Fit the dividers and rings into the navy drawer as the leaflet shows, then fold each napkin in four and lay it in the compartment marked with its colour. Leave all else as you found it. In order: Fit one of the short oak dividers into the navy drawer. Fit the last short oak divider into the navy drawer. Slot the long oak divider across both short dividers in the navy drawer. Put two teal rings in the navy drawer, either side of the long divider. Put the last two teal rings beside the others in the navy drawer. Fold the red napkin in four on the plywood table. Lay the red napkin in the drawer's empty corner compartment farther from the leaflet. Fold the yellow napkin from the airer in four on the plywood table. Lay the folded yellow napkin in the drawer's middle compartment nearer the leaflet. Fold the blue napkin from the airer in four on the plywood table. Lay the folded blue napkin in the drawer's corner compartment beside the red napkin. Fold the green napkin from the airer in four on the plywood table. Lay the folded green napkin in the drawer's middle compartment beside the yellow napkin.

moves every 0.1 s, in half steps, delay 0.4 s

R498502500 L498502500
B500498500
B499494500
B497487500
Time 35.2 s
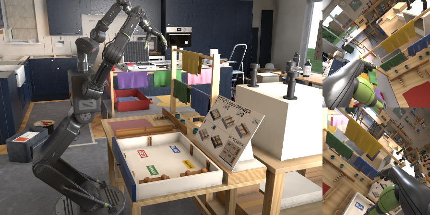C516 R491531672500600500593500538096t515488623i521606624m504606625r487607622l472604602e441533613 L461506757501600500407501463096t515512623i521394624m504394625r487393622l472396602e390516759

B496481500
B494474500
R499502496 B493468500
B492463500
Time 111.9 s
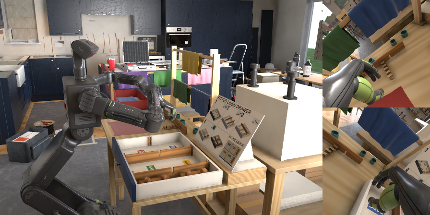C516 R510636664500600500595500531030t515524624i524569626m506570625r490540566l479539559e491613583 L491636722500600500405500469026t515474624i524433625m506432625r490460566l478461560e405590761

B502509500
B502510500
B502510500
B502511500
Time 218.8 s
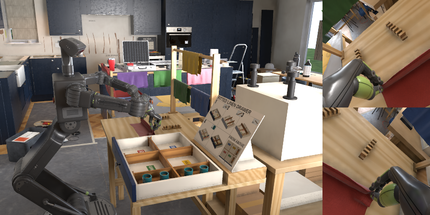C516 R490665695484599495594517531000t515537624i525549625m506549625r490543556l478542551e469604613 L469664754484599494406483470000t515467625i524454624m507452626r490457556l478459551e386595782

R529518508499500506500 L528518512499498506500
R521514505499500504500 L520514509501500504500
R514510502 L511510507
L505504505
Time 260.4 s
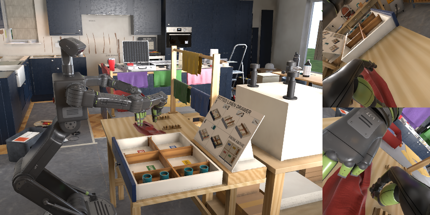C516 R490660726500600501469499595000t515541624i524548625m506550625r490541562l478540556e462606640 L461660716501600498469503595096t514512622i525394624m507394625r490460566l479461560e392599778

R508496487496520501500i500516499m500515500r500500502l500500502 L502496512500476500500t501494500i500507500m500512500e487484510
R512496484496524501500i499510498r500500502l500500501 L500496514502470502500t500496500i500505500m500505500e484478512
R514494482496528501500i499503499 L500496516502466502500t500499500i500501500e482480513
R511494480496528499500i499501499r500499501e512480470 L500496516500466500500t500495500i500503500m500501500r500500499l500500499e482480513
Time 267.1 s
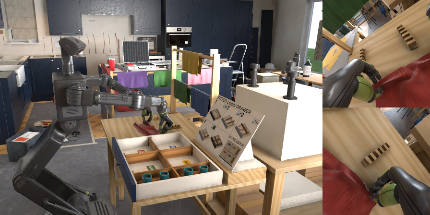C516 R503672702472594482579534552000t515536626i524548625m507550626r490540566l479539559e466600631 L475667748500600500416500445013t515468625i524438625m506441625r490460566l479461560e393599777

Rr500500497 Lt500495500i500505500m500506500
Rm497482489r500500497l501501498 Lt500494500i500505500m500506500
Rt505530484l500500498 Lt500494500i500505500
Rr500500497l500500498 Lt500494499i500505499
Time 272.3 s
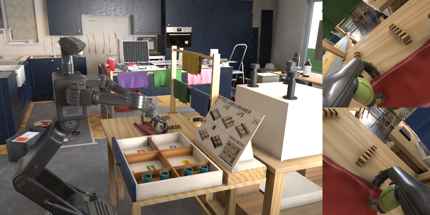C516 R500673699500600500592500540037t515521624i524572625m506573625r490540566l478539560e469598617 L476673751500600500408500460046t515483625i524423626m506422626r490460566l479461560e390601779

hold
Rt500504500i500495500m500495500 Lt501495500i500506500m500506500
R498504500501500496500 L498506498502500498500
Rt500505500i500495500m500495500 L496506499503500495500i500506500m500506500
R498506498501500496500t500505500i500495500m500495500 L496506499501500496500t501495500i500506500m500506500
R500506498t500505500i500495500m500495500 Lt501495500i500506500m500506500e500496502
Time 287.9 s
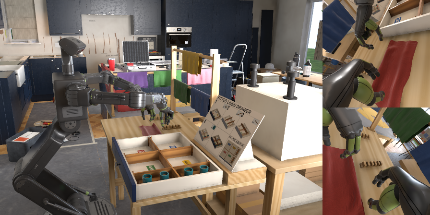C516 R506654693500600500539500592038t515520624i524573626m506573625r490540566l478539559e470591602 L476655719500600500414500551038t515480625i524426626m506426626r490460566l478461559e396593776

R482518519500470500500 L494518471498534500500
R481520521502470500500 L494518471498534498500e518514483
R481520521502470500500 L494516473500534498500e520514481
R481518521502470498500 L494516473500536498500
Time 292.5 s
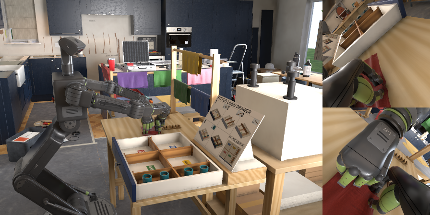C516 R495673707500600502474498597015t515521624i524550626m506552625r490540566l478539559e466610623 L474673701501600498474502597010t515475624i524452625m507449625r490460566l478461559e407609762

Rt503536487i495486493m498488491 Lr500500497l501500497
Rt503531488i495486493m498488493r500500497l501500497 Lr500500497l501500498
Rr500500497l501500498 Lt504468487i495514493m499514492r500500497l500500498
Rt503531488m498487493r500500497l500500498 Lt504467487m498515492r500500497l500500498
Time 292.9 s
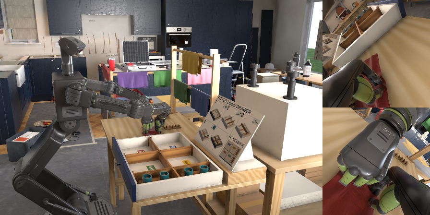C516 R496673707500600501474499597004t515527623i523545624m506546624r490540566l479539559e466610623 L474673701501600499474502597001t515469623i521454624m504453624r490460564l479461557e407609762

Rt504533487m498486492r500500497l500500498 Lr500500497l500500498
Rm498486492r500500497l500500498 Lt504467486l500499498
Rl500501498 Lt504466486r500499498
Rm498486491r500501498l500501498 Ll500499499
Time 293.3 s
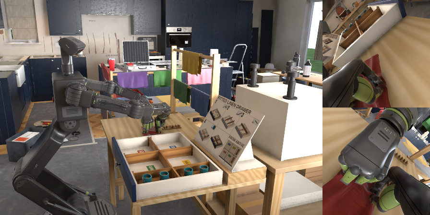C516 R496673707500600501474499597000t515530623i523545624m506545624r490540562l479539555e466610623 L474673701501600498474502597000t515469623i523455624m506454624r491460561l479461555e407609762

Rt503533486 Ll500499499
Rr500501499l500501499 Lt504466485r499499499
Rr499501499 Ll500499499
Rl500501499 Lr499499499l500499499
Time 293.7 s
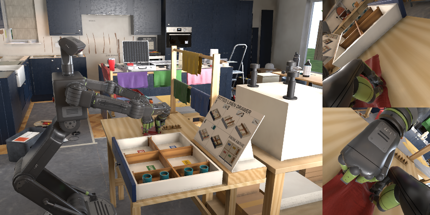C516 R496673707500600502474498597000t516531624i523545624m506545624r490540558l479540552e466610623 L474673701501600498474502597000t515468624i523455624m506454625r491459558l479460552e407609762

Rr499501499 Lr500499499
Rr500501499 Lr500498499
Rr500502499
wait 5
R498502498 L494506499
R498492498 L494494499
R498482498 L496484501
R498474498 L498476500
R498472498t503533486 L496474499
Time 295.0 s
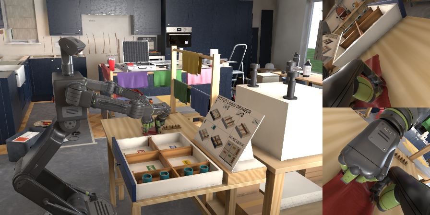C516 R495673707500600501474499597000t516531624i523545624m506545624r490543556l478542551e466609622 L474672701501600498474502597000t515468624i523455624m506455625r490457556l478458551e407609762

R500474498 L498476498
R500474500 L498476500
R500474500 L498474500
R498476500 L498474498
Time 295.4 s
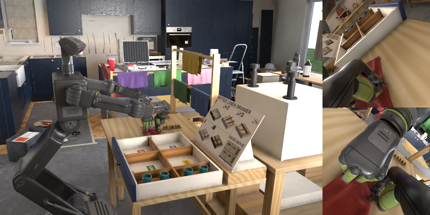C516 R495668707499600502474498597000t516531624i523545624m506545624r490543556l478542551e467607621 L474667701500600498474502597000t515467624i523455624m506455624r490457556l478458551e407607763

R498476498 L498476498
R498478498e503482495 L498480500
R500482498e504482499 L498484500
L498490498
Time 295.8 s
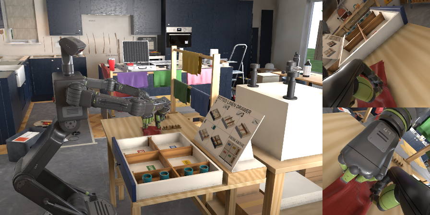C516 R495663707499600502474498597000t516531624i523545624m506545624r490543556l478542551e468605620 L474662701500600498474502597000t515467624i523455624m506455624r490457556l478458551e407604764

R500498500
hold
L498502500
hold
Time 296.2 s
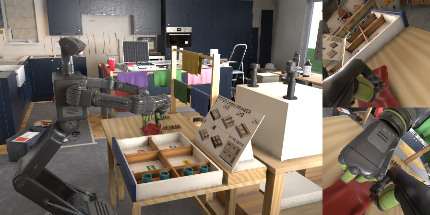C516 R495659707499600502474498597000t516531624i523545624m506545624r490543556l478542551e468602619 L474659701500600498474502597000t515467624i523455624m506455624r490457556l478458551e407603765

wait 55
R498490498 L498490498
R496476499500498500500 L496478499500498500500e503480504
R496464499 L496464499
R496456499 L496456499
R496448499 L493448497
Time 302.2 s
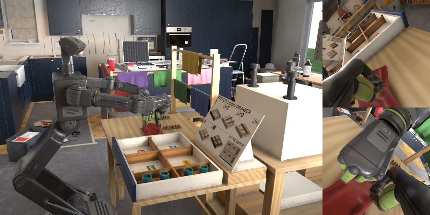C516 R495659707499600501474498597000t516531624i523545624m506545624r490543556l478542551e468601619 L474658701500600498474502597000t515467624i523455624m506455624r490457556l478458551e407602765

R494444499500498500500 L493444495500498500500
R492442497 L493442497
R489442495500498500500e503466492 L491444495
R487444496e503464492 L487444494500498500500
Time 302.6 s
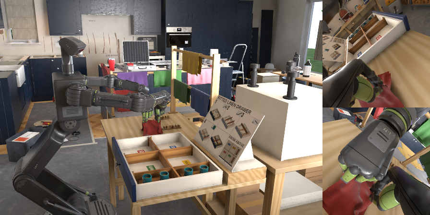C516 R495650707499600501473498596000t516531624i523545624m506545624r490543556l478542551e469597618 L473650701500600498473502596000t515467624i523455624m506455624r490457556l478458551e406597766

R485446492500498500500 L482446490
R478450489 L478450487500498500500
R474450488500496500500e503486490 L473450484500498500500e493464507
R470452486e499472480 L471452482500496500500e489462510
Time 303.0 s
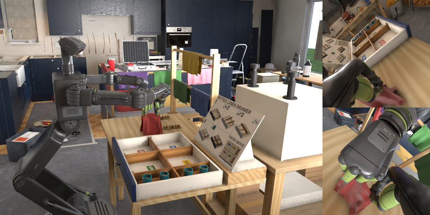C516 R493636706500600502472498596000t516531624i523545624m506545624r490543556l478542551e470590616 L471636700501600498472502596000t515467624i523455624m506455624r490457556l478458551e406591768

R467456484500498500500 L469456482
R467460480500498500500 L467462480
R464466477 L464466475500498500500
R462478471 L461478469
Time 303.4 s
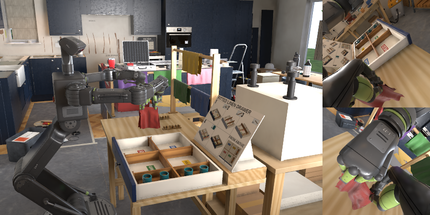C516 R488625704500600502470498595000t516531624i523545624m506545625r490543556l478542551e470585612 L467625697501600499470502595000t515467624i523455624m506455624r490457556l478458551e404584769

R459486467500498500500 L459486465
R456492464 L456492462
R456496462e494492454 L454496462e498482498
R456498462e492490455 L454498462498500502500e499480496
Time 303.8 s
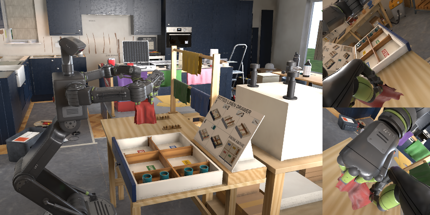C516 R481618699500600502469498595000t516531624i523545624m506545625r490543556l478542551e470581605 L459618692501600499469501595000t515467624i523455624m506455624r490457556l478458551e403579770

R456500464 L456498462
R463500469 L463500469
R472500476 L472500476
R479500483 L479500483
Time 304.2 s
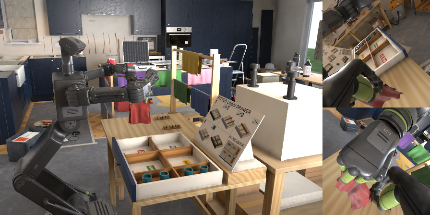C516 R473617692500600502469498595000t516531624i523545624m506545624r490543556l478542551e468579595 L451617685501600499469501595000t515467624i523455624m506455624r490457556l478458551e402576770

R484500486 L482500486
L489500492
hold
R498502500 L498502500
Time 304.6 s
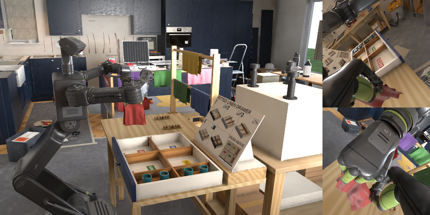C516 R465616685500600502469498595000t516531624i523545624m506545625r490543556l478542551e467579589 L444616678500600498469502595000t515467624i523455624m506455624r490457556l478458551e403574769

hold
hold
hold
hold
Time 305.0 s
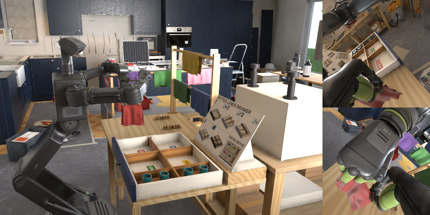C516 R465616684500600502469498595000t516531624i523545624m506545625r490543556l478542551e467579588 L443616677500600498469502595000t515467624i523455624m506455624r490457556l478458551e403574769

hold
hold
hold
hold
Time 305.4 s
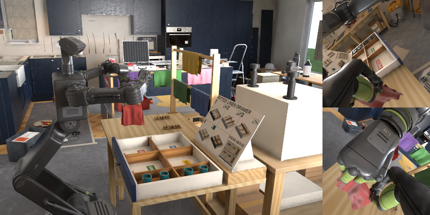C516 R464616684500600502469498595000t516531624i523545624m506545625r490543556l478542551e467579588 L443616677500600498469502595000t515467624i523455624m506455624r490457556l478458551e403574769

hold
hold
hold
hold
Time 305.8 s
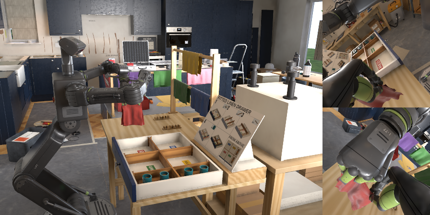C516 R464616684500600502469498595000t516531624i523545624m506545625r490543556l478542551e467579588 L443616677500600498469502595000t515467624i523455624m506455624r490457556l478458551e403574769

hold
hold
hold
hold
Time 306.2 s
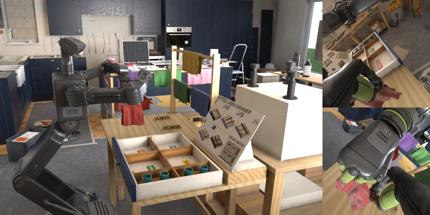C516 R464616684500600502469498595000t516531624i523545624m506545625r490543556l478542551e467579588 L443616677500600498469502595000t515467624i523455624m506455624r490457556l478458551e403574769

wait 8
B500499500
B499493500
B496482500
B494469500
B492458500
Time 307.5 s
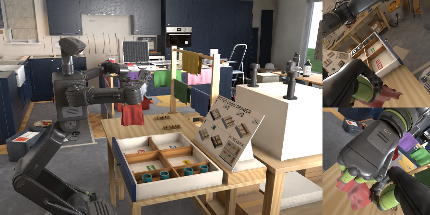C516 R464616684500600502469498595000t516531624i523545624m506545625r490543556l478542551e467579588 L443616677500600498469502595000t515467624i523455624m506455624r490457556l478458551e403574769

B490450500
B489445500
B489444500
Rt503533486 B489445499
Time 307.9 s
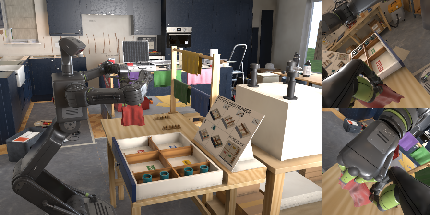C516 R466616676500600501468499595000t516531624i523545624m506545625r490543556l478542551e469579576 L445616669500600498469502595000t515467624i523455624m506455624r490457556l478458551e406574757

B490450499
B492457500
B494467500
B496480500
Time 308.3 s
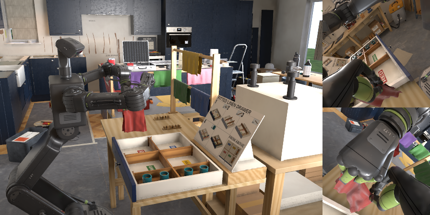C516 R471616651500600502468498595000t516531624i523545624m506546625r490543556l478542551e473579552 L449616644500600498469502595000t515467624i523455624m506455624r490457556l478458551e410574733

B498492500
hold
hold
hold
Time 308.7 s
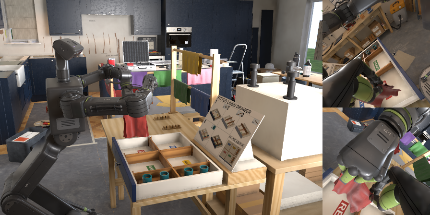C516 R474616634500600502469498595000t516531624i523545624m506546625r490543556l478542551e476579537 L453616627500600499469501595000t515467624i523455624m506455624r490457556l478458551e413574718

hold
hold
hold
hold
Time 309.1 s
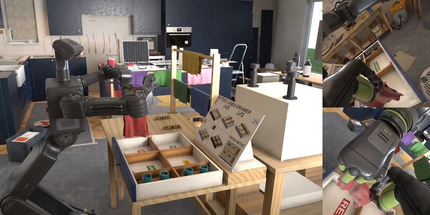C516 R474616634500600502469498595000t516531624i523545624m506546625r490543556l478542551e476579537 L452616627500600498469502595000t515467624i523455624m506455624r490457556l478458551e413574718

hold
hold
hold
hold
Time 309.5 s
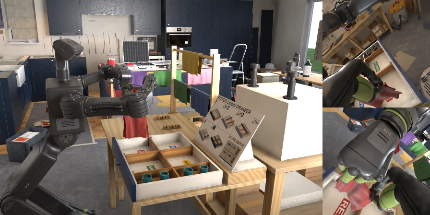C516 R474616634500600502469498595000t516531624i523545624m506546625r490543556l478542551e476579537 L453616627500600498469502595000t515467624i523455624m506455624r490457556l478458551e413574718

hold
hold
hold
hold
